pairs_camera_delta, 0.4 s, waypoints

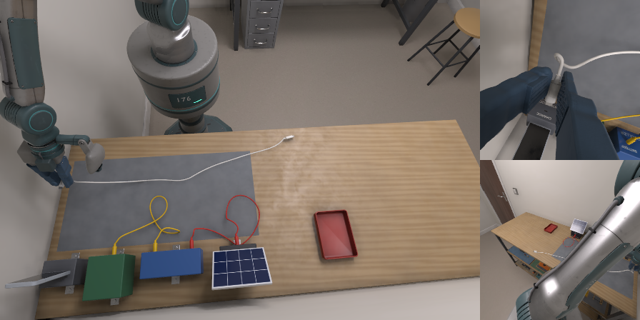R -509 62 731, -18 66 73, 98 3 21, 11. Base. Camera 852, 4 -40 -91

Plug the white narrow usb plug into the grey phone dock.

position x=+0 y=+149 z=+28 rotation rx=+12.6 ry=+8.8 rz=-4.5 grip=-11 | base forward=+0 left=+0 turn_left=+0.0
